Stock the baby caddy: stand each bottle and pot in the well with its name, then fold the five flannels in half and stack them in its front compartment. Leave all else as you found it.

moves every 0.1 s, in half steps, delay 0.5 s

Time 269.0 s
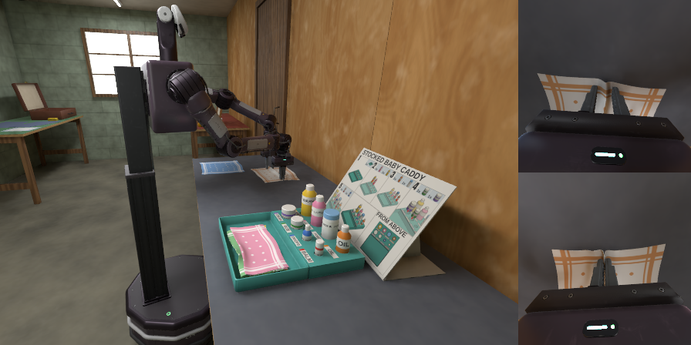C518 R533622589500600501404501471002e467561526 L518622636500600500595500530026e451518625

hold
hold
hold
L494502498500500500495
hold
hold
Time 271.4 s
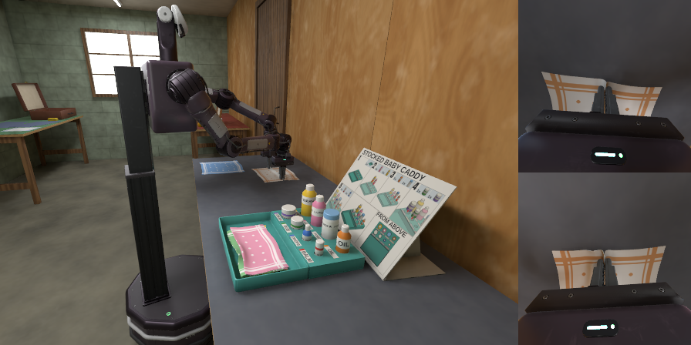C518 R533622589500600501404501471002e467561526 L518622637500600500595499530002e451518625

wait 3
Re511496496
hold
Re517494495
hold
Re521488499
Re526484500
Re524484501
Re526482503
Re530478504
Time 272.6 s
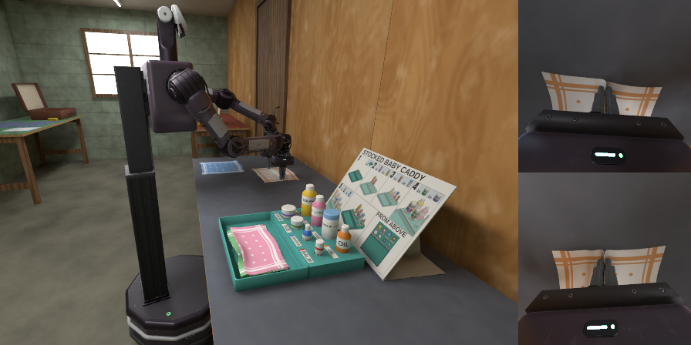C518 R533622589501600500404501471002e469561524 L518622637501600500595499530002e451518625

Re533474503
Re533472503
R497504498e535468504
Re535466504
Re535464504
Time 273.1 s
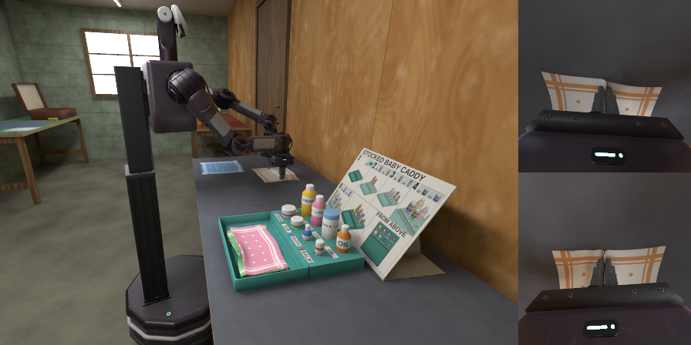C518 R533622589501600500404501471002e475557524 L518622637501600500595499530002e451518625

Re535462504
Re531462506
Re527462508
Re524464509
Re520464511
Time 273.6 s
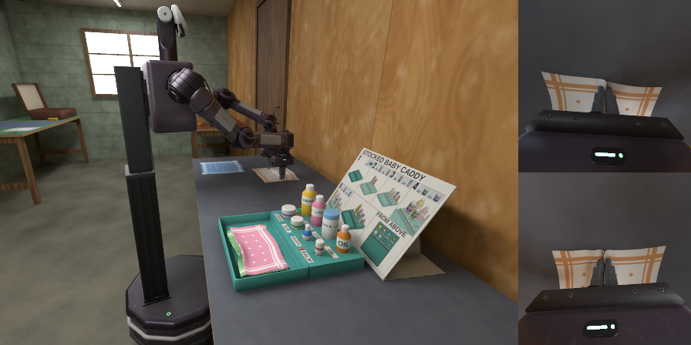C518 R533622589501600500404501471002e483550524 L518622637501600501595499530002e451518625

Re517464514
Re513468513
Re509470515
Re508470516
R497502498e506474515 L492500497
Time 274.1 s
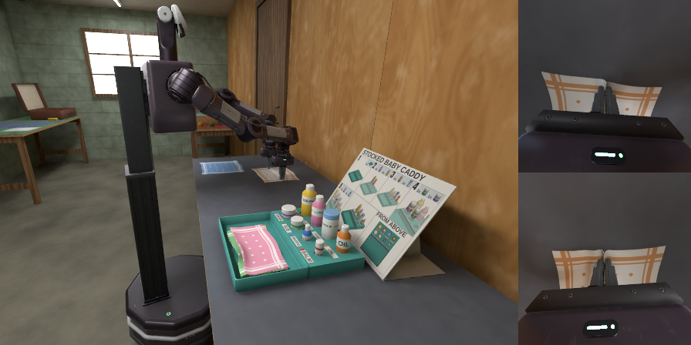C518 R533622589501600500404501471002e490541526 L518622637501600501595499530002e451518625

R495494496e504484508 L492492497
R495484496 L494482498
R497472495 L496470499
R495464496 L492462497500502500500
R495458496 L492458497
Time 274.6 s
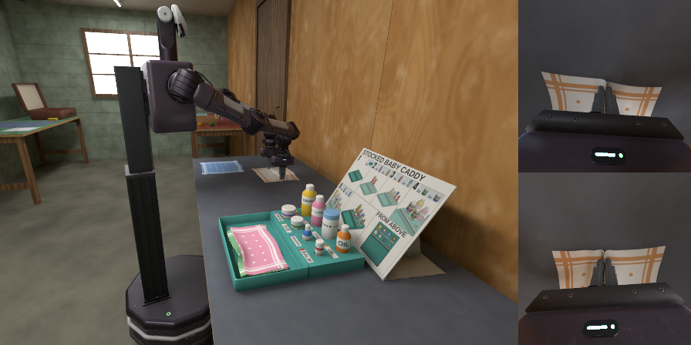C518 R533622589500600500404500471002e493533529 L518622637501600501595499530002e451518625

R495456496500502500500 L493456499
R497458498 L494458498
R497460500e515462504 L496462499e501474498
R497460498e522446502 L497460498e502474497
R499456494e519442502 L497456498500502500500
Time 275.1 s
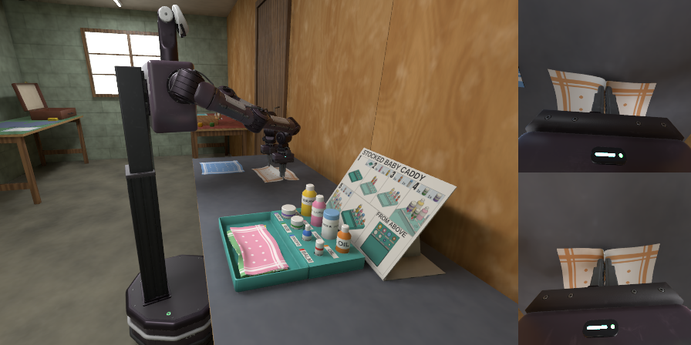C518 R533616589500600500404500471002e495532526 L518615636500600500596500529002e449511630

R497456495e514450501 L494456498
R495456496500502500500e510458500 L494458498
R495456496e509456505 L497456498
R498456496e506456505 L497456498
R497456498e503462505 L494458498
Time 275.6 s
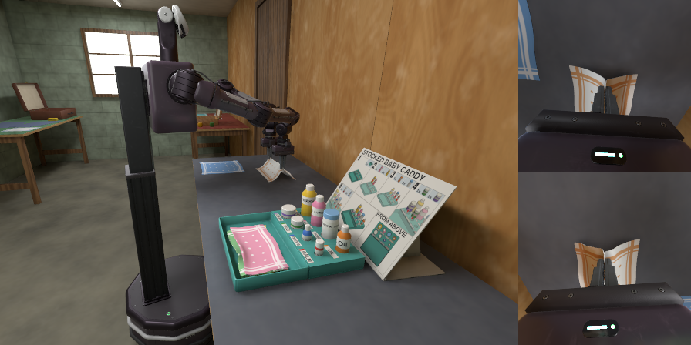C518 R533605589500600501404501472002e500522524 L518604636500600500596500529002e448503634

R495458496e503462505 L496456499500502500500
R497456498e500460503 L496456499
R497456498500502500500e499464507 L497456498
R491458495e502462504 L492458497
R482462494e504466495 L484462495
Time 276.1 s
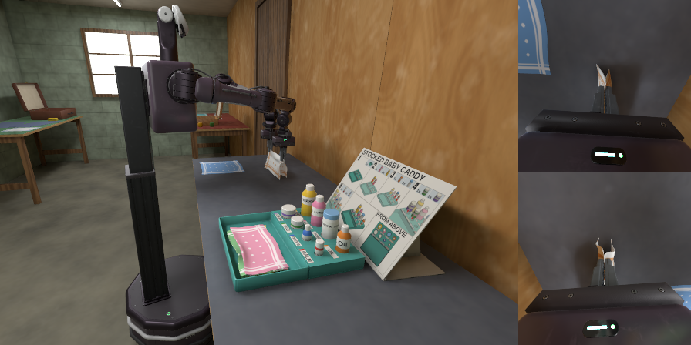C518 R533593589500600501404501473002e504510522 L518593636500600500596500529002e446495636

R470468489e505474484 L471470492
R459476488e506476479 L460476489
R453486486e505478481 L454486487
R452494487e503480487 L453494488
R456500488e501484488 L457502489500502500500
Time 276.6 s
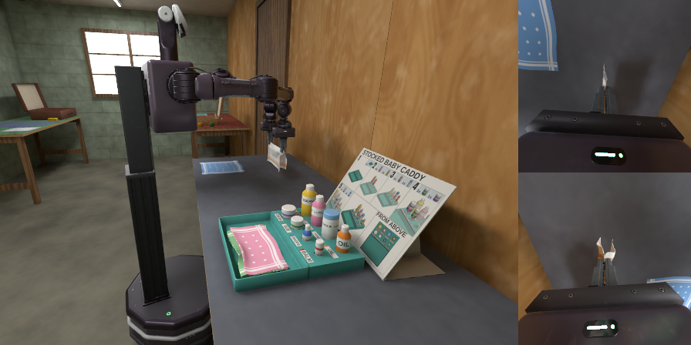C518 R532582588500600501404501473002e505500520 L517581636500600500596500528002e444489638

R465500490e499482494 L466500491
R473500492e497480500 L473500492
R481500492e498486499 L481498492
Re499494502 L488498496
R495498496
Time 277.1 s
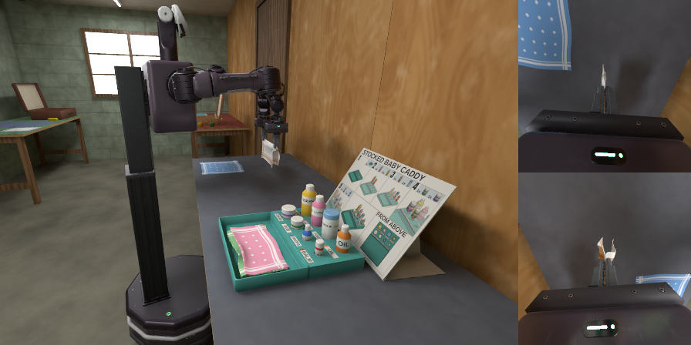C518 R520577585501600501404501473002e507493513 L506577633501600500596499528002e435485647

hold
hold
hold
hold
hold
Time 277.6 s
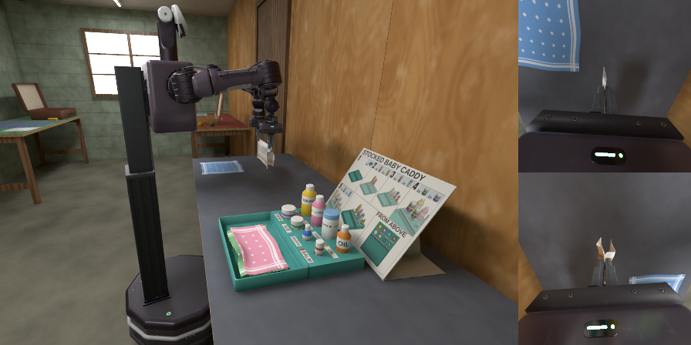C518 R515578584500600501404500473002e507490512 L501577632501600500596499527002e432485649

L500500497
hold
hold
hold
hold
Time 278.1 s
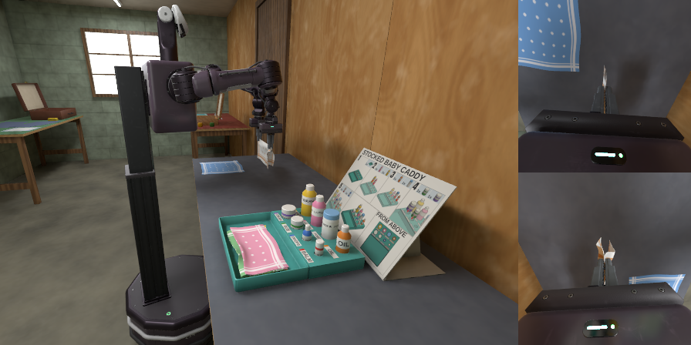C518 R515578584500600501404500473002e507490512 L501577632501600500596499527002e432485649

hold
B499498500
B496493500
B491487500
B487481500
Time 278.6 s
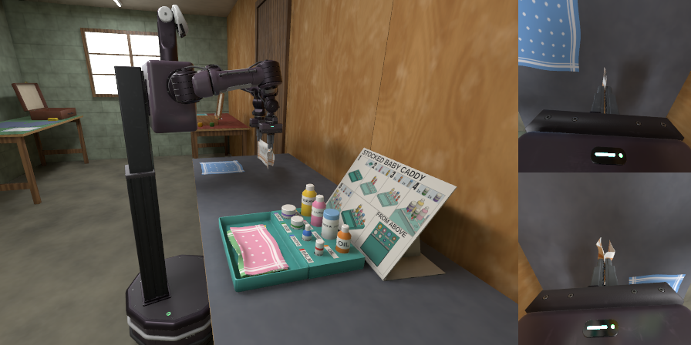C518 R515578584500600500404500473002e507490512 L501577632501600500596499527002e432485649

B484475500
B480469500
B476464501
B474460501
B471456500
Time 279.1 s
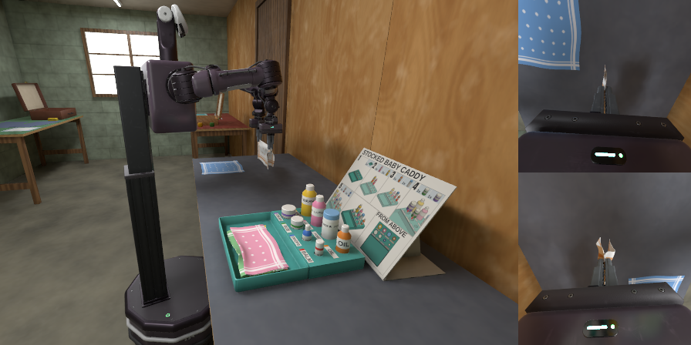C518 R515578580500600500404500473002e506490506 L501578628500600500596500527002e431485643

B468452500
B466449500
B465446501
B464443501
B462442500
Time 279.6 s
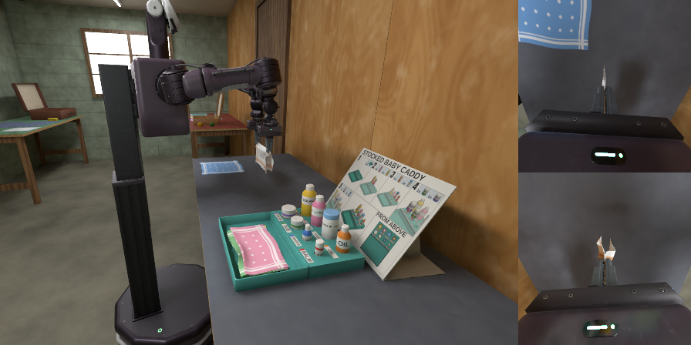C518 R512578557500600500404500473002e503490482 L498577605501600500596499527002e428485619

B461441500
B461441500
R497498498 B462441501
B463442501
B463444500
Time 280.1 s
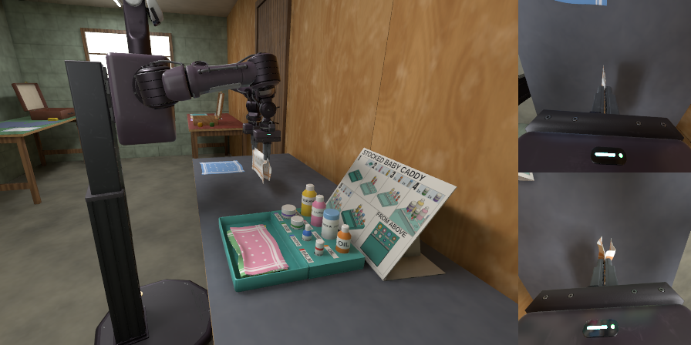C518 R508578522500600500404500473002e499490446 L494577570501600500596499527002e424485583

B464447500
B466449500
B469452501
B472456501
B475461500
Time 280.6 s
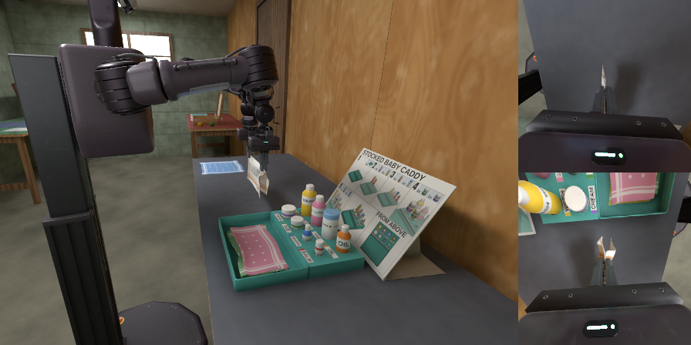C518 R504578483500600501404500473002e495490408 L490577531501600500596499528002e420485545

B478466500
B481471500
B484476500
B488482500
B492488500
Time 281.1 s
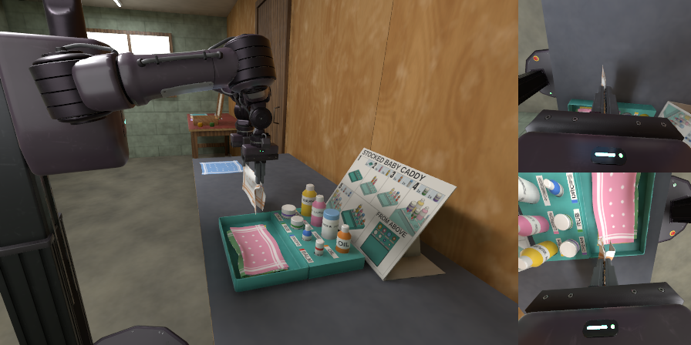C518 R500577451500600501404500473002e492490378 L486577499501600500596499528002e417485514

B496494500
hold
hold
hold
hold
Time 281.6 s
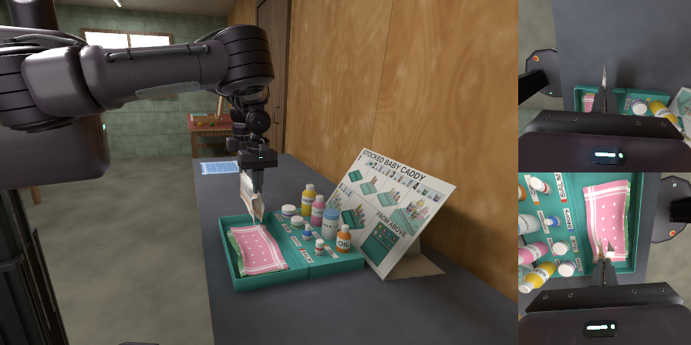C518 R498578435500600501404500473002e490490364 L484577483501600501596499528002e415485500

hold
hold
hold
hold
hold
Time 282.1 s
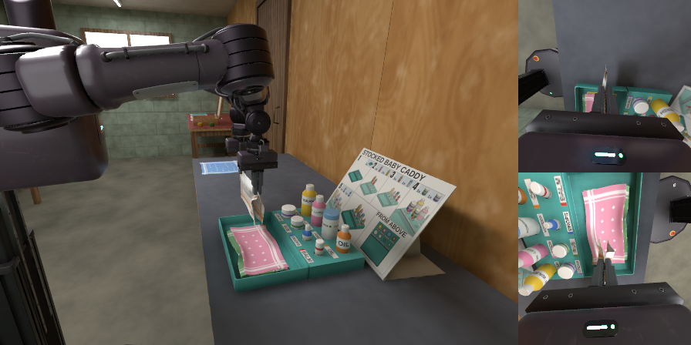C518 R498578435500600500404500473002e490490363 L484578483500600500596500528002e415485500

hold
hold
hold
hold
hold
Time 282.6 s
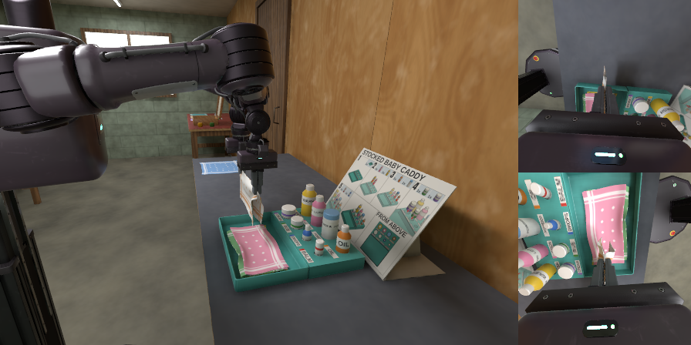C518 R498578435500600501404500473002e490490363 L484577483501600500596499528002e415485500

hold
hold
R503498490 L503498490
R509498482e501490493 L508498483
R514498476e500482487 L514498476
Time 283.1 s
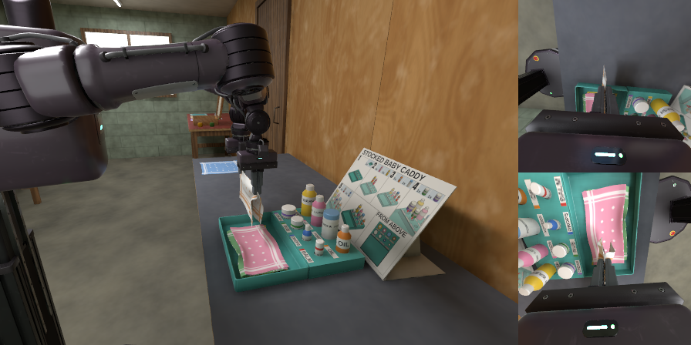C518 R498578435500600500404500473002e490490363 L484577483501600500596499528002e415485500

R518498471e498476486 L519498469
R524498463e499476482 L524500463
R528498458e503488474 L529498460
R532500454e504494470 L533498455
R535500449e503496467 L534498450
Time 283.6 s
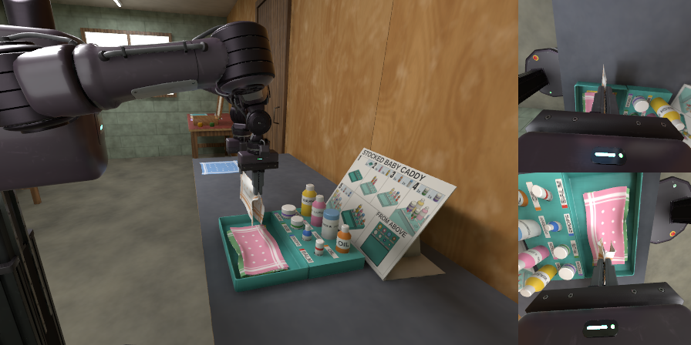C518 R500577432500600500404501473002e490487361 L486577481500600500596499528002e417485498

R535498449e504502465 L534498450
R533498452e504504470 L533498452
R529498457 L529498457
R525498461 L524500463
R521498471 L521498471e522504459
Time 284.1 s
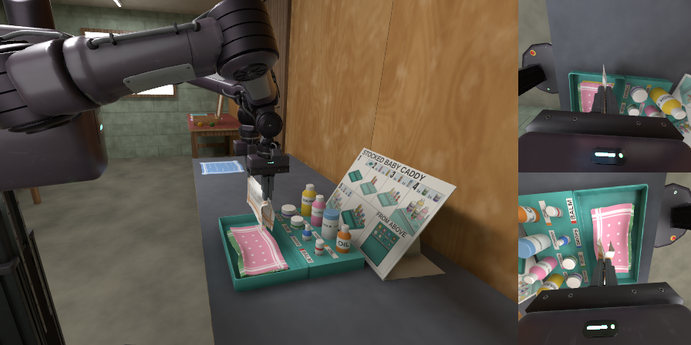C518 R508578422500600501404500473002e491483352 L494577470500600500596500528002e426486488

R516498477 L516498477e518496461
R511498483 L511498483e513494467
R507500488 L504500488e511504476
R502508494 L502508494
R500518500 L500518500
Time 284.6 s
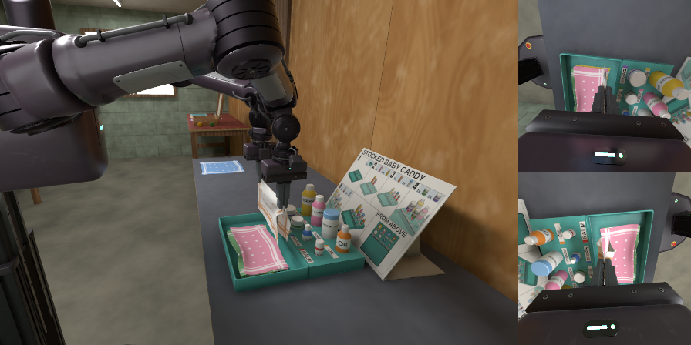C518 R517578410500600501404500473002e492483343 L503578458500600500596500528002e434488476

R500528503 L499528504
R500532503 L498534503
R497534500501500496500 L497534500501500496500
R496530499502500491500 L496530499502500491500
R491528498504500485500 L490528500503500487500
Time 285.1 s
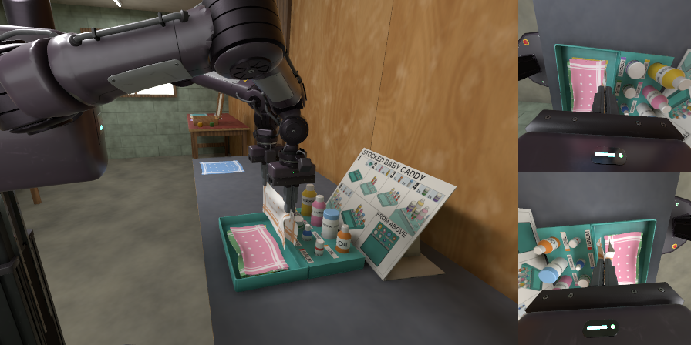C518 R520579406500600501404500473002e492484342 L506579454500600500596499528002e436488472

R490524500506500482500 L487526500506500482500
R485522496505500481500 L484522498505500481500
R481518495505500481500 L481518495505500481500
R478514495505500481500 L478514495505500481500
R477512494505500481500 L475512496505500481500
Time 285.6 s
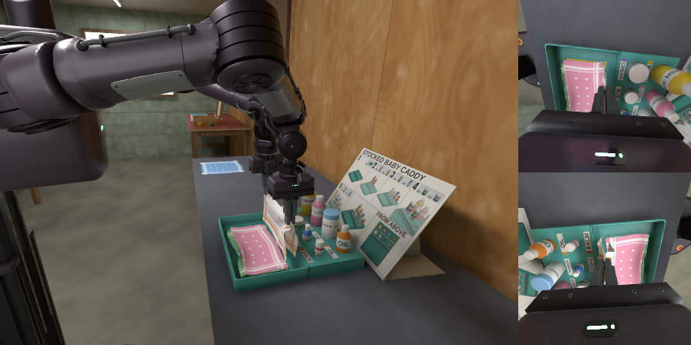C518 R520588406504600501404505473002e493489341 L506588454504600501596495528002e435493475

R475510493506500482500 L475512496505500481500
R477512494506500482500 L475512496505500481500
R477514494505500481500 L477512494504500482500
R477514494504500482500 L477514494504500485500
R477514494504500485500 L477516494504500485500
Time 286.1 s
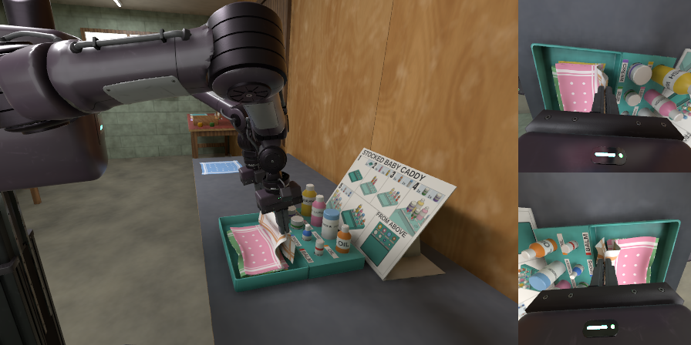C518 R516594405522597507406523473002e493491335 L502594453522597507594477527002e429494486

R477514494503500487500 L477516494504500485500
R477514494503500487500 L477514494504500485500
R477516494504500485500 L477514494504500485500
R478516495504500485500e500528503 L477516494504500485500
R477516494504500485500e503536500 L478516495504500485500
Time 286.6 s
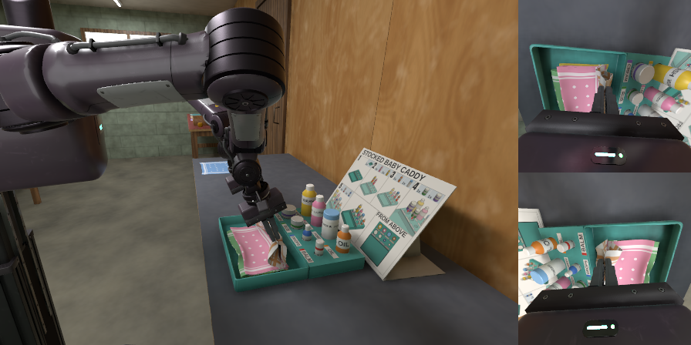C518 R510598404538592511412539475002e493494333 L496598452537592511589461526002e425496491

R478514493505502484500e503536500 L478516495504500485500
R478514495505500484500e503526510 L478516495504500485500
R480516497504500485500 L478516495505500484500
R479518494504500485500 L479518494505500484500
R479518494504500485500 L481518495504500485500e496526502
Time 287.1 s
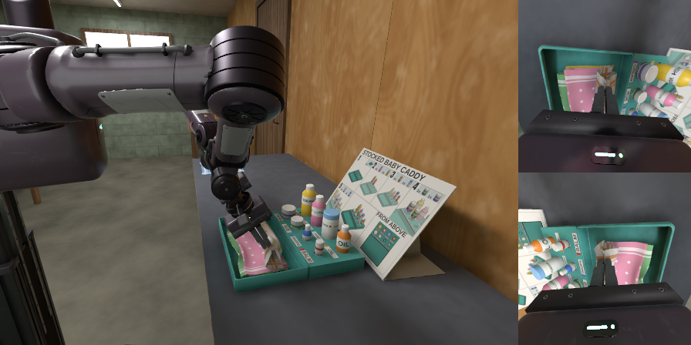C518 R504603402549586514417551476002e493500334 L490602450550586514582448524002e423499494

R481518495504500485500 L481518495504502485500e488532508
R481520495503500487500 L481520495504502488500e488534508
R480518497503500487500 L480518497504500488500
R484514498503500490500 L484514498503500490500
R490510497502500494500 L490510497501500493500
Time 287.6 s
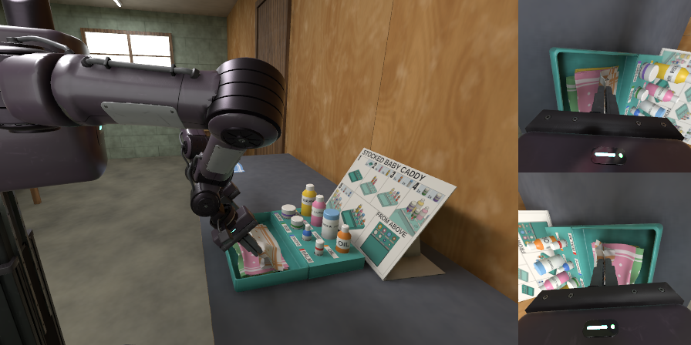C518 R499607400561577518425563479002e493507337 L485607449561577518574436521002e423504494

R494504498 L494504498
hold
hold
hold
hold
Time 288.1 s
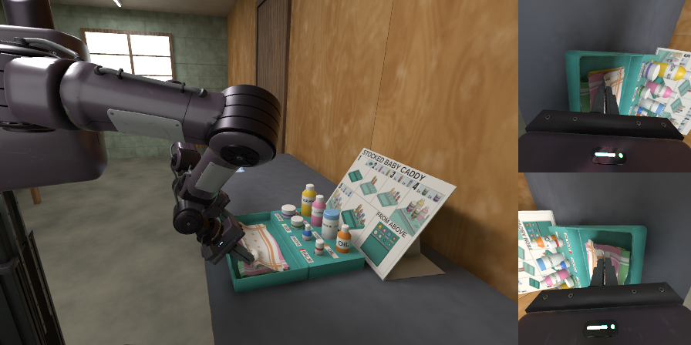C518 R495612399569570520433572481002e493514342 L481612448569570520567428519002e422509494

hold
R496498502 L500500500
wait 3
R499498502501500498512 L498498499500500500512
hold
hold
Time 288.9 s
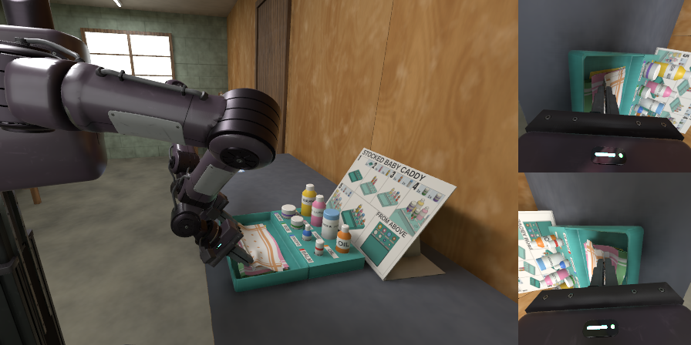C518 R494613399569570520433572481002e493514342 L481613448569569520567428519002e423509494

hold
hold
hold
hold
hold
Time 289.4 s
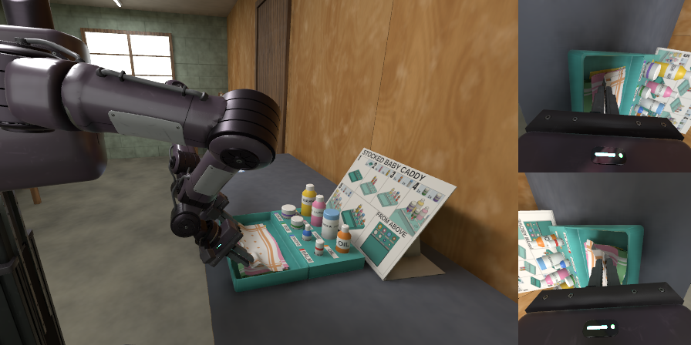C518 R494613400569569520433572482014e493514342 L481613447569570520567428519002e423509494

R491492498 L491492498
R485486496 L485486496
R481484495 L484482495
R481484495 L482482496
R481484495 L482484496
R482482496 L484484495
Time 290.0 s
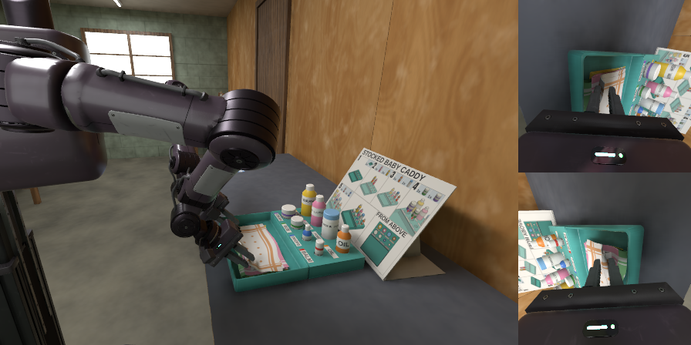C518 R494612399569569520433572482014e493515341 L480612447569570520567428519014e422509494

R485482496499500502500 L487484497
R487484497498500503503 L487484497500500503503
R488484499497500508500 L491484495499500507500
R492480501497500513506 L492482497497500513506
R494474501496500518500 L493478499494500518500
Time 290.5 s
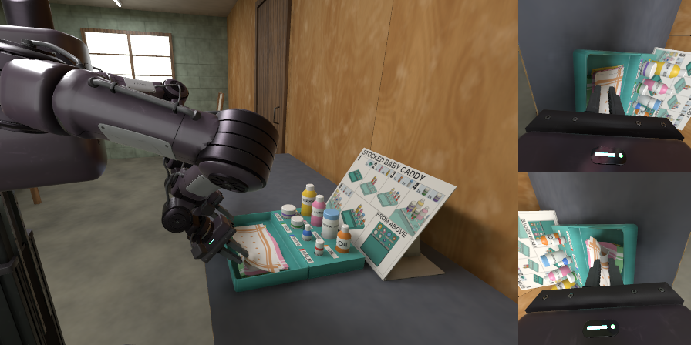C518 R489608398569569520433572482014e490522333 L476608446569569520567428519014e420509497

R493470505494500521505e502504501 L495474503494500521505
R492474514494500521500e531448542 L494474511494500521500
R495476519494500518500e541412558 L494476518495500519500
R495476522494502518506e528428545 L494478523495500519506
R492476542493502522500e518442555 L492478542494498523500
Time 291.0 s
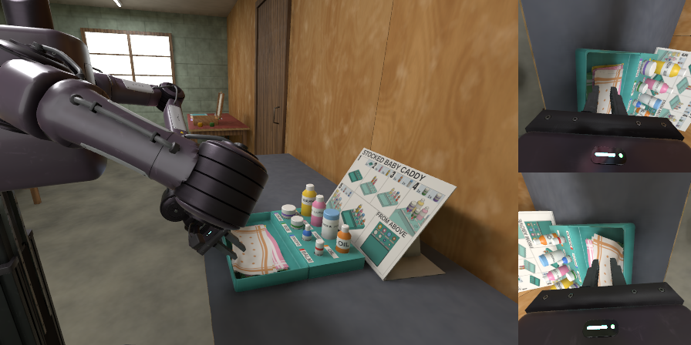C518 R487603398562577518426564479020e486529324 L474603445562576518573435521020e414512501

R489474568492500527505e514436575 L491474567493498528505
R489474588492500529500e507428587 L491474585492500527500
R488476595492500529505e499428591 L491476592492500527505
R490476594493498528500e490434587 L490476594493500528500
R490474589493498528505e483448583 L489476591492500529505
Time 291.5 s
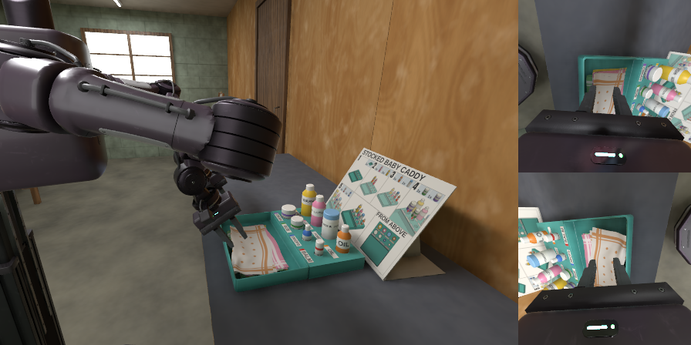C518 R486597404545588513415547477031e493513337 L472597452546588513585452524031e410507505

R490474584492500527500e479472578 L490474584492500527500
R490478577493500525500e477486571 L493476576493500525500
R491480567495500522500e473482566 L495480565495500522500
R493484553498500516504e474478556 L495484552496500518504e515474491
R496486538499500512500e479488542 L494488536499500512500e516474490
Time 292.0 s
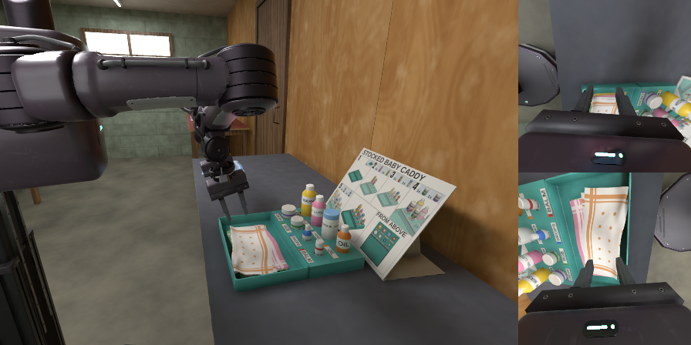C518 R484590430520598506406521473046e491495361 L470590477521598506594479527046e398499512

R497490523499500507500e485498529 L497488523499500507500e515482491
R497494510499500504500 L495494509e509494495
L499496502e509496495
Le508500496
hold
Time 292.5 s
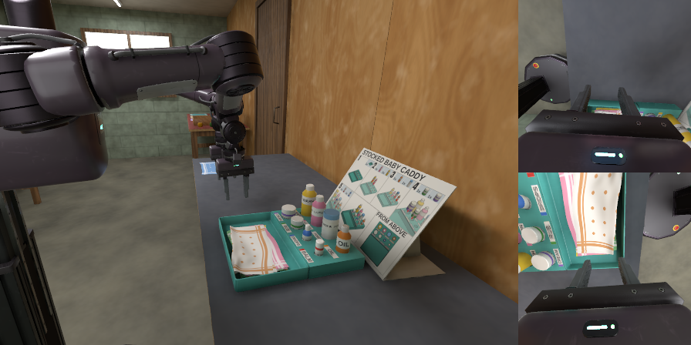C518 R482586447502600501404502473050e485490377 L469586494503600500596497527050e399493511

hold
hold
hold
hold
R501500493
